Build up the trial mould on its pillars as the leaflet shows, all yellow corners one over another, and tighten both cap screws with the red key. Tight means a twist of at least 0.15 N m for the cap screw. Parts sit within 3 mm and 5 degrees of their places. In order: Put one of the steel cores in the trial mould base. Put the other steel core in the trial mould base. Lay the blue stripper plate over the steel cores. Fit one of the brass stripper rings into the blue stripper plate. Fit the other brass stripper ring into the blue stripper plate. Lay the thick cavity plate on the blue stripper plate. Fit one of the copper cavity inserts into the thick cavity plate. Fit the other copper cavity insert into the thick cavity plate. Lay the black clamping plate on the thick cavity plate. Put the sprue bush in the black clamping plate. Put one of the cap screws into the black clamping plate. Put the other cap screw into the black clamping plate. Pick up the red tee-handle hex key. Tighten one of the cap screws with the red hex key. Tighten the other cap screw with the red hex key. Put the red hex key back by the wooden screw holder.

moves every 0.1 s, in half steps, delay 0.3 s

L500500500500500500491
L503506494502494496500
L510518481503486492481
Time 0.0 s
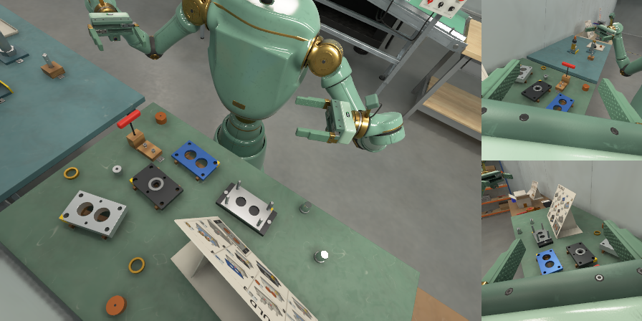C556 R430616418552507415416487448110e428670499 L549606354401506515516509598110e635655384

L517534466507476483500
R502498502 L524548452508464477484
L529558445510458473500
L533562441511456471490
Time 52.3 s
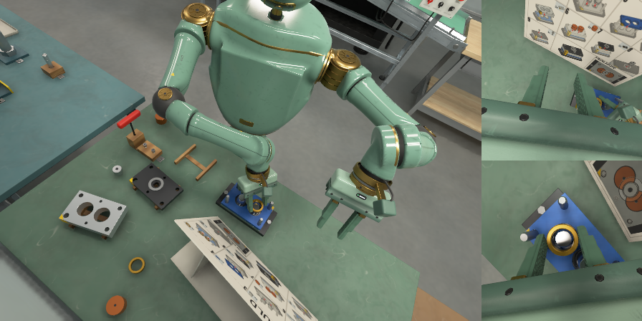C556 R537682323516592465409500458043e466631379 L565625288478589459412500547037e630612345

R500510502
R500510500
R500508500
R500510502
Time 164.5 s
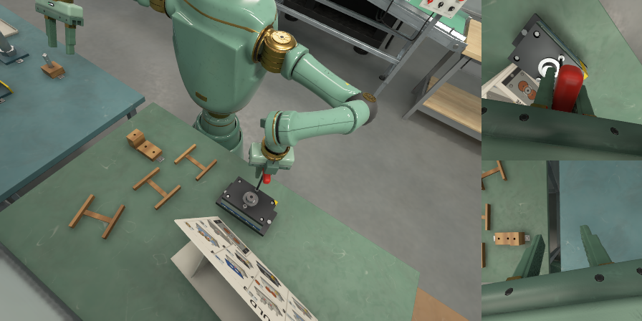C556 R383625417481588457409500541051e368607501 L537656337500600500600500497019e600612372

L496500496500386500500
L496500496500384500500
L498498496500384500500
L499498494498386500500
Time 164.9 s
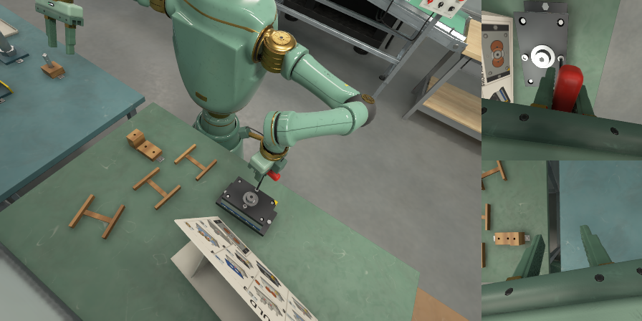C556 R383625417481588457409500541051e368607501 L536656337500600500563500578019e599613371

L501498494498386498500
L502500496500386500500
L504498496500386500500
L506498497500384500500
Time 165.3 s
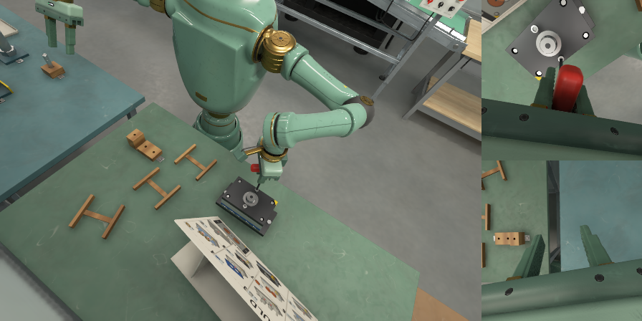C556 R383625417481588457409500541051e368607501 L535656336499600500484500599019e598614370

L506498497500384498500e504494502
L506500497500386498500
L506498499498384500500
L506500501498384500500
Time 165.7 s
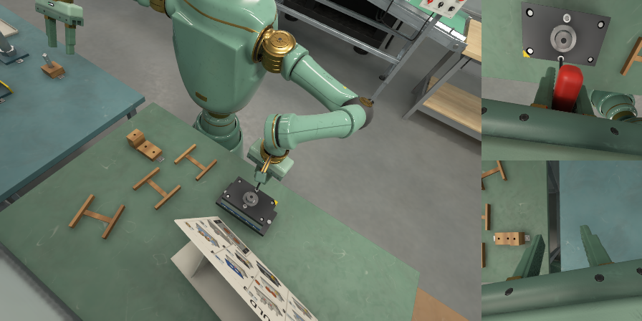C556 R383625417481588457409500541051e368607501 L536656335499600500422500563019e598615370

L506498501500384500500
L504498504500386500500
L505500506500386500500
L505498506500386500500
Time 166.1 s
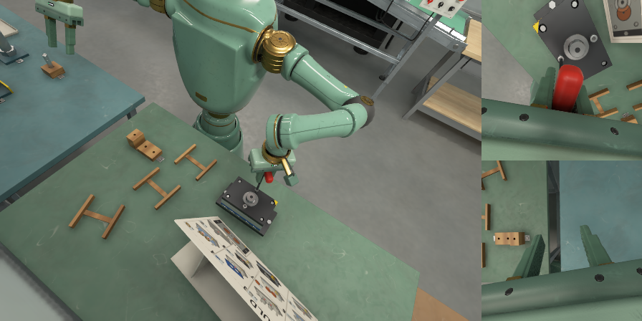C556 R383625417481588457409500541051e368607501 L537656334500600499403500474019e599615371

L503498506500386500500
L503500506500384500500
L501500506500390500500
L500498504500418500500
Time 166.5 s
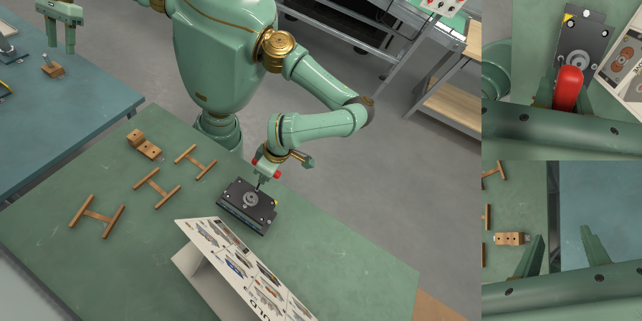C556 R383625417481588457409500541051e368607501 L538656335500600500454500411019e599615371

L500498504500448500500
L500498502500474500500
hold
hold
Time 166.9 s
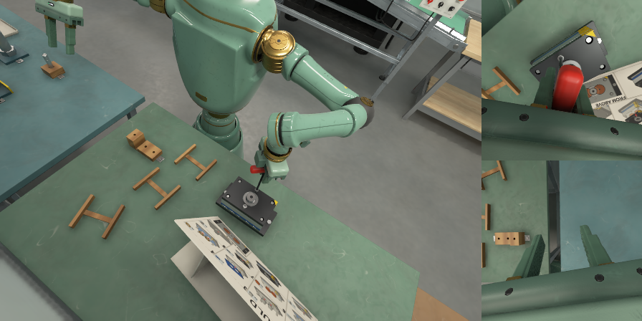C556 R383625417481588457409500541051e368607501 L538656336500600500522500402019e600616371

L500500502500500500500
L500502502
L500506502
L500508500
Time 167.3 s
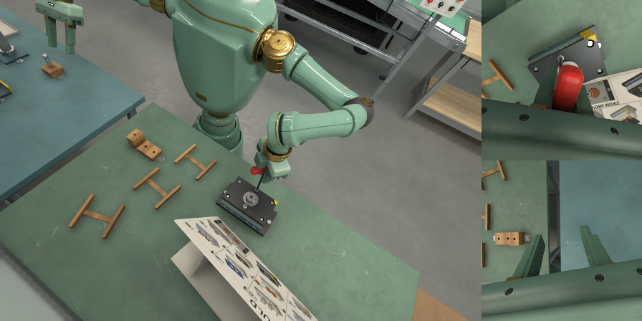C556 R383625417481588457409500541051e368607501 L538656336500600500529500404019e600616371

L500508500
L500506500
L500506500
L500504500
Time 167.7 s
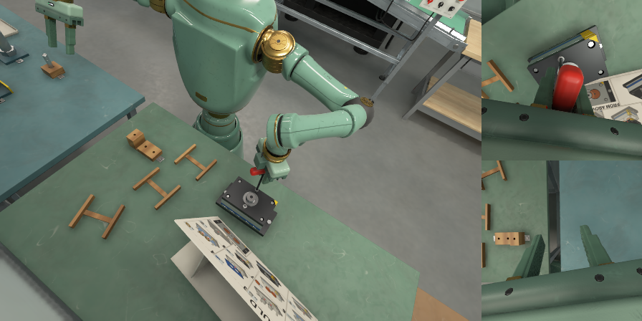C556 R383625417481588457409500541051e368607501 L538657336500600500529500404019e600616372

hold
hold
L500502500500520500500
L500502498500542500500
L500502496500574502500
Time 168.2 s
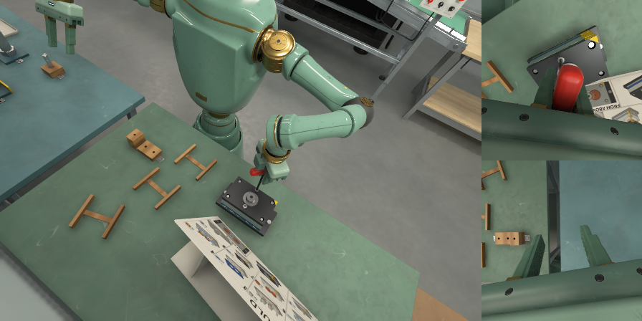C556 R383625417481588457409500541051e368607501 L538658336500600500529500404019e600617372

L499502494500598502500
L497502494500610500500
L495502494500614500500
L495502494500616500500
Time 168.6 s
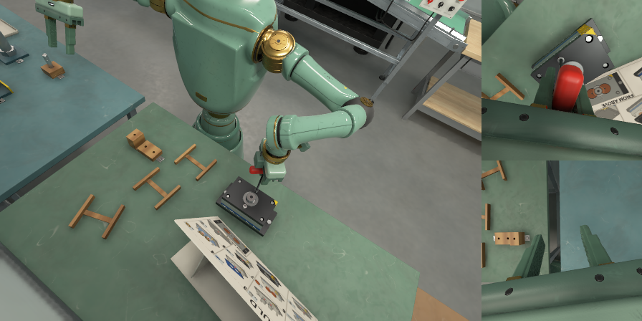C556 R383625417481588457409500541051e368607501 L538658336500600500500500400019e600616372

L496504496500614502500
L494504497500614502500
L494504499500616502500
L494504499500614502500
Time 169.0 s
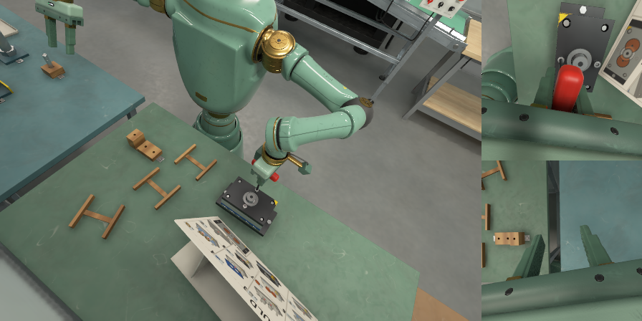C556 R383625417481588457409500541051e368607501 L538658335501600500435501424019e599616371

L494504501500614502500
L494504503500614502500
L494504503500614502500
L494504505500614502500
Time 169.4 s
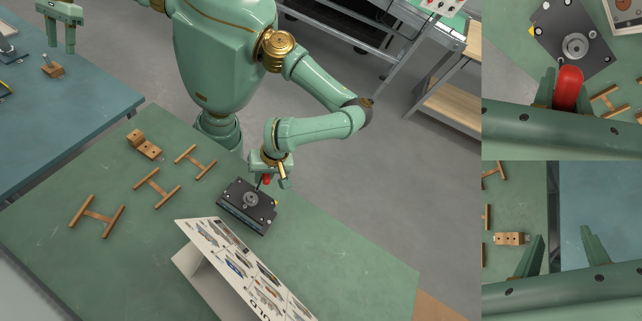C556 R383625417481588457409500541051e368607501 L537658334500600500400500507019e598616370

L496504504500614502500
L497504506500616502500
L499504506500614502500
L499504506500616502500
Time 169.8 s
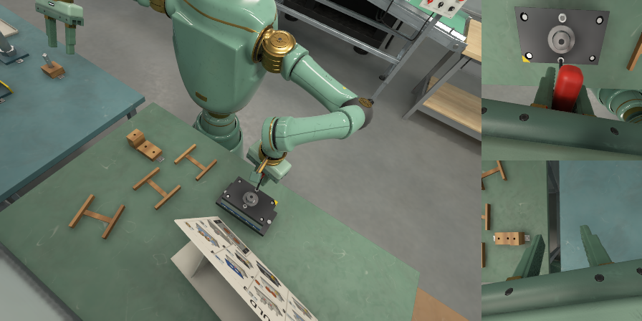C556 R383625417481588457409500541051e368607501 L536658335500600500437500577019e598616370

L501504506502614502500
L503504506502614500500
L503504506500614500500
L504504504500612500500
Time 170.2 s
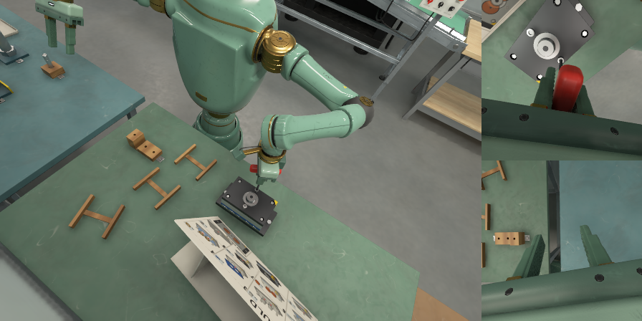C556 R383625417481588457409500541051e368607501 L535658336500600500504500600019e598615370

L504504504502616502500
L506504501502616500500
L506504501500612500500
L504504500500586500500
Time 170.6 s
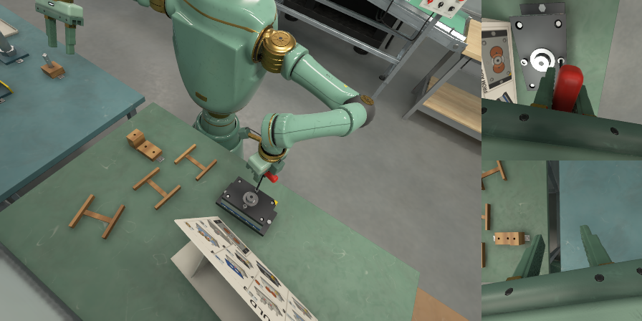C556 R383625417481588457409500541051e368607501 L536658337500600500582500557019e599614371

L504502500500560500500
L502494500500532500500
L500486500500510500500
L498486500500488500500e498490496
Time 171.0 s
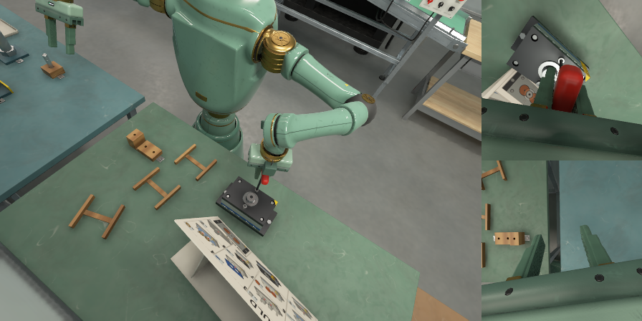C556 R383625417481588457409500541051e368607501 L537658338500600500599500486019e600614372

L498492500498466500500
L498498500500432500500
L496500500500404500500
L494500499500390500500
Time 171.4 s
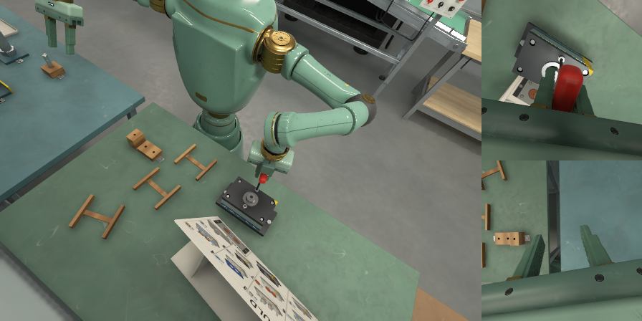C556 R383625417481588457409500541051e368607501 L537657337500600500596500473019e600613371

L494498499498384500500
L496498498498386500500
L496498496500386500500
L498500496500386500500
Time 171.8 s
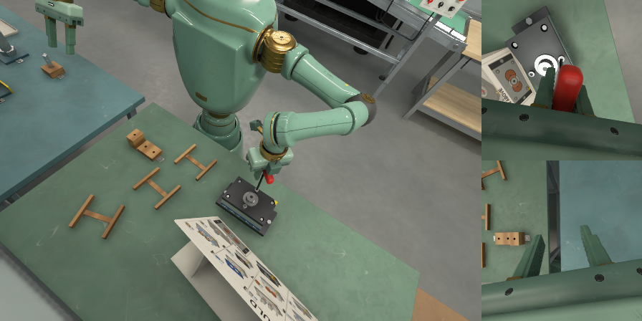C556 R383625417481588457409500541051e368607501 L536656337500600500593500537019e599613371

L500500496498386500500
L499498494498386500500
L501498494500386500500
L501498494500386500500
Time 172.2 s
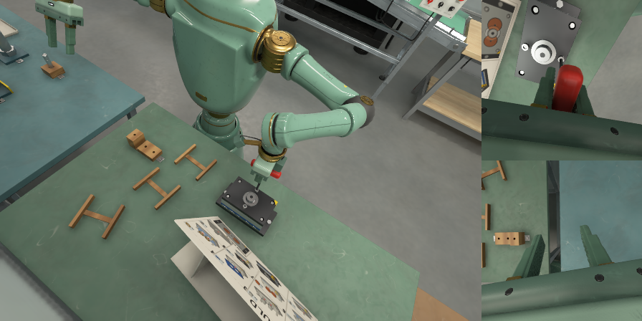C556 R383625417481588457409500541051e368607501 L535656337500600501544499590019e598614370

L504500496498384500500
L506500497498386500500
L506498497500386500500
L506498499500386500500
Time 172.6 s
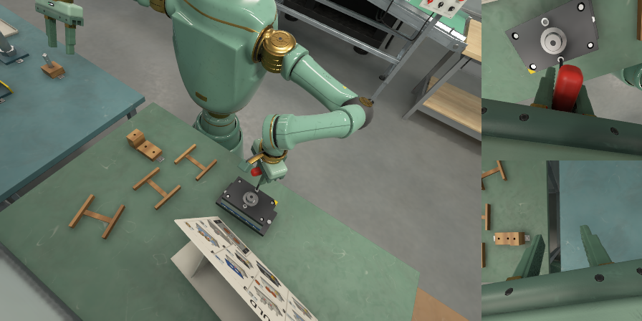C556 R383625417481588457409500541051e368607501 L535656335500600500453500588019e598615370

L506498499500386498500
L506500501500384498500
L506500501500386500500e504496504
L506498503500386500500
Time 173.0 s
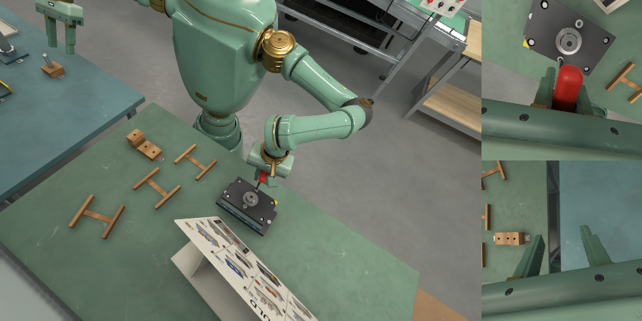C556 R383625417481588457409500541051e368607501 L536656334499600500403499525019e598616370

L507498505500386500500
L505500506500386500500
L503498506500384500500
L501498506500384500500
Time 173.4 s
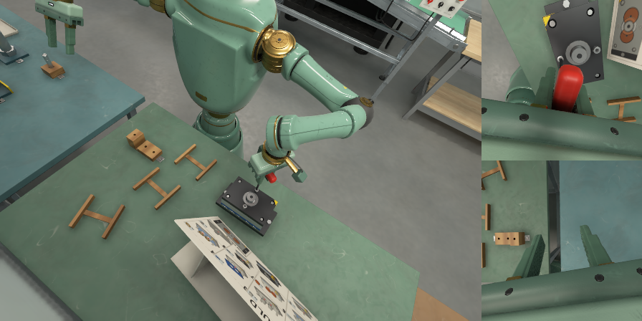C556 R383625417481588457409500541051e368607501 L537656334500600500417500444019e599616371

L501500508500390498500
L501500506500418500500
L500498504500448500500
L500498502500474500500
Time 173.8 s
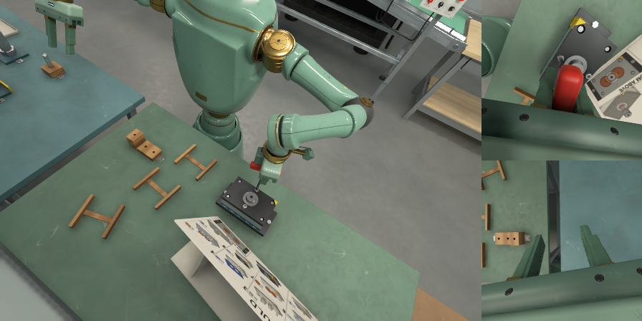C556 R383625417481588457409500541051e368607501 L538656336500600500486500401019e599616371

hold
hold
L500500500500500500500
L500504502
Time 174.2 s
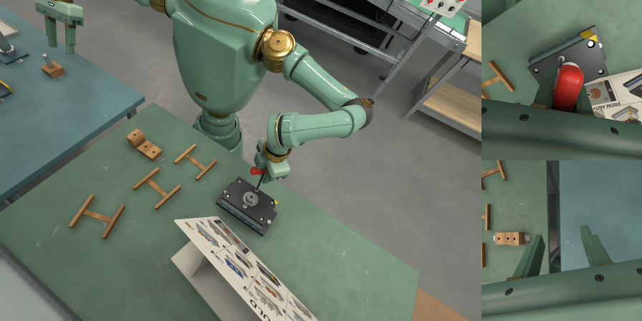C556 R383625417481588457409500541051e368607501 L538656336500600500529500404019e600617371

L502508502
L502508502
L500508500
hold
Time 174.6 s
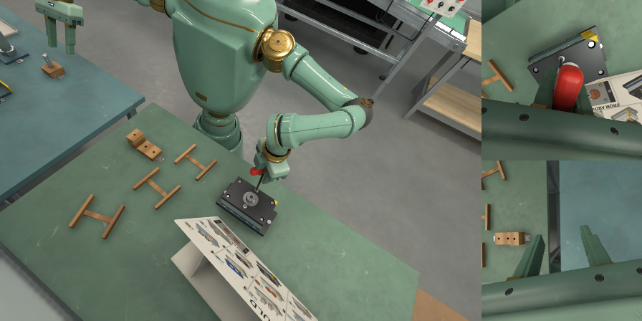C556 R383625417481588457409500541051e368607501 L538657336500600500530500405019e599617371

L500502500
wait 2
L500502500500520500500
L500502498500542500500
L500502496500572502500
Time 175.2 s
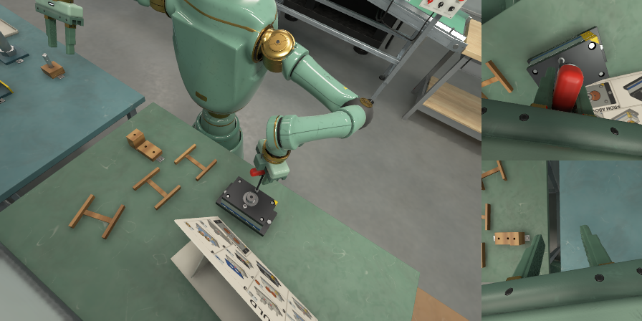C556 R383625417481588457409500541051e368607501 L538658336500600500530500405019e600617372

L498502496500598502500
L498502496500614500500
L496502496500616500500
L496502496502614502500
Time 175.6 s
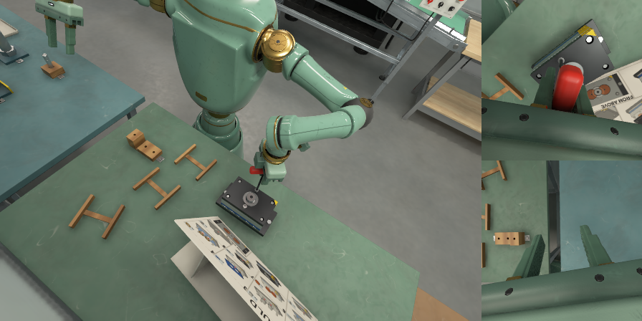C556 R383625417481588457409500541051e368607501 L538658336501600500510500401019e600617372

L494502497502614502500
L494502499500614502500
L492502501500614502500
L494502503500614502500
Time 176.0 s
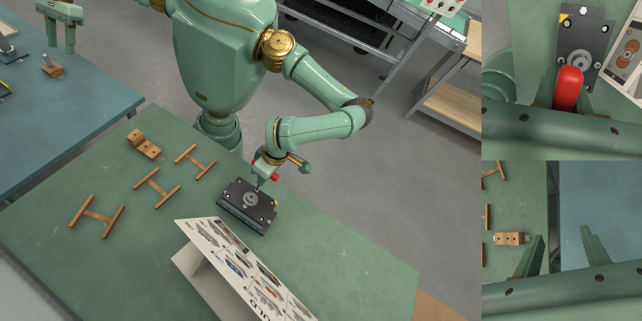C556 R383625417481588457409500541051e368607501 L538658335501600499436500423019e599617371

L494502503502616502500
L494502503502616502500
L494502505502614500500
L495502507500614502500
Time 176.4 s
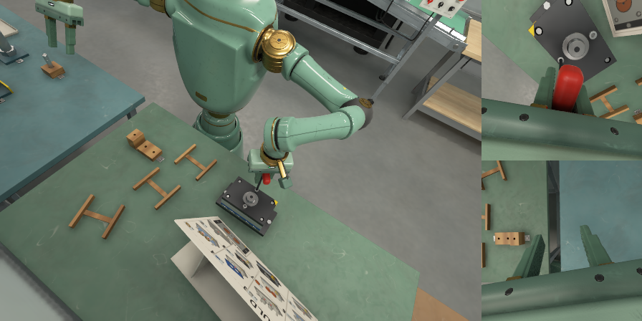C556 R383625417481588457409500541051e368607501 L537658335500600499400500505019e598616370

L497502506500614502500
L499502508502616502500
L499502506502614500500
L499502508502614500500
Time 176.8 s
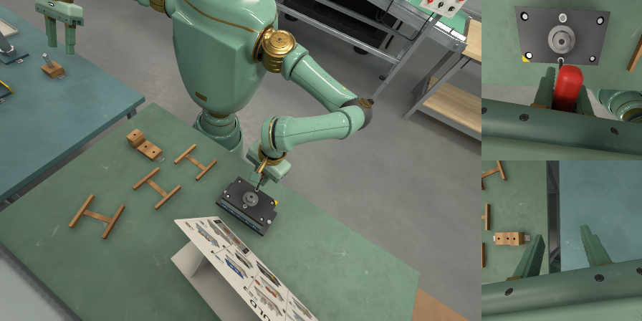C556 R383625417481588457409500541051e368607501 L536658335501600500428501570019e598616370

L501502508502614502500
L503502506502616502500
L505502506502616502500
L505502506502614500500
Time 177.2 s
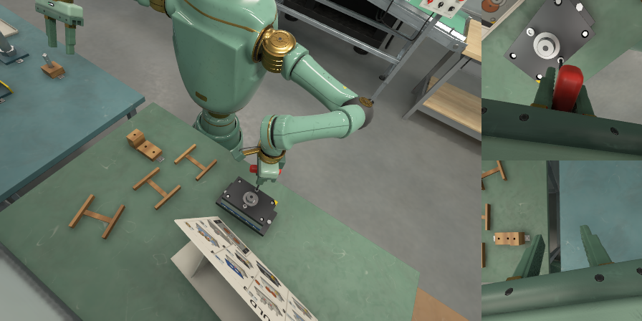C556 R383625417481588457409500541051e368607501 L535658336501600500503500600019e598615370

L504502504502614500500
L506502503502616500500
L506502501500610502500
L504502502500588500500
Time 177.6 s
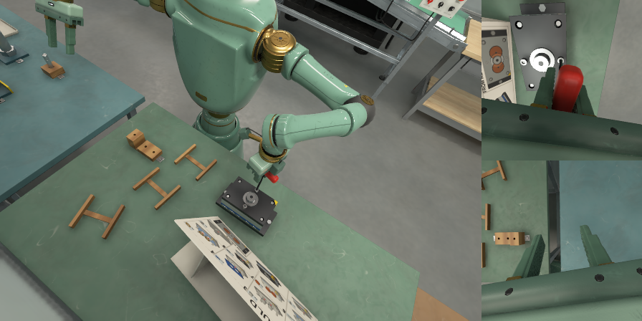C556 R383625417481588457409500541051e368607501 L536658337500600500575500566019e599614371

L502500500500562500500
L502494500502532500500
L500486500
L500484502500486500500
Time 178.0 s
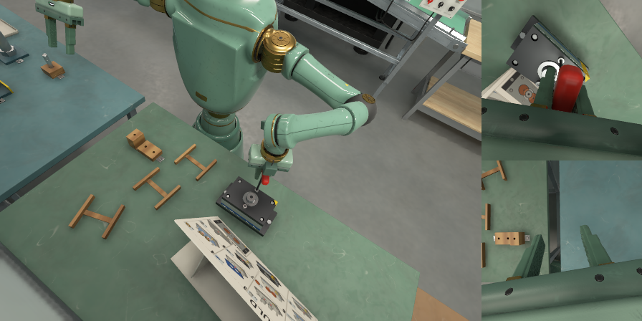C556 R383625417481588457409500541051e368607501 L537658338500600500600500493019e600614372

L498492502498466500500
L498498500498432500500
L496500500500404500500
L494498501500388500500e495496494
